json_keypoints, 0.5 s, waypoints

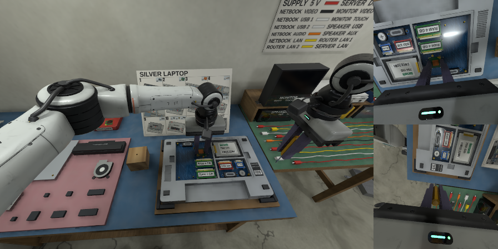R 398 -316 963, 0 0 -100, 100 6 0, 17. L 474 -60 865, 0 0 -100, -6 100 0, 27. Base. Head 0 45. Camera 151 0 1336, 71 0 -71, 0 -100 0
{"right": {"points": [398.0, -316.0, 1083.5, 379.6, -316.8, 963.4, 416.5, -314.6, 963.5]}, "left": {"points": [473.5, -60.4, 985.1, 472.3, -36.2, 865.2, 475.0, -83.4, 865.0]}, "base": [0.0, 0.0, 0.000], "head": [-0.001, 0.785]}

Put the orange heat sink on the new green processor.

{"right": {"points": [398.0, -316.0, 1083.6, 388.1, -316.3, 963.6, 408.0, -315.1, 963.6]}, "left": {"points": [473.2, -60.0, 1004.8, 472.2, -36.3, 884.9, 474.8, -83.0, 884.7]}}
